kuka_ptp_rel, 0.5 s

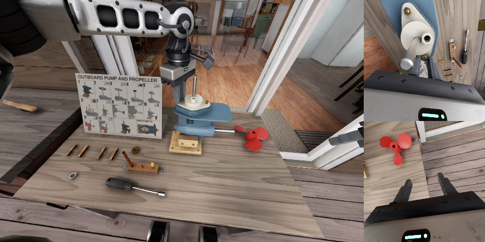R joints 136 103 -121 121 -98 89 19, 357 -439 232, 34 0 -94, 0 -100 0, 66. L joints 114 16 -107 82 -66 83 -61, 478 47 266, 1 0 -100, -85 53 -1, 18. Torso joints 374. Base. Head 5 45. Camera 121 7 510, 71 6 -71, 9 -100 0

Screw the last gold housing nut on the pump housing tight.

R: PTP_REL {A1 -0.10, A2 0.02, A3 -0.16, A4 0.02, A5 -0.12, A6 -0.21, A7 0.02}
L: PTP_REL {A1 4.81, A2 -1.43, A3 -7.01, A4 1.12, A5 5.79, A6 -4.88, A7 55.79}
L: GRIP(16.1)
SET_torso({t1 1.2})
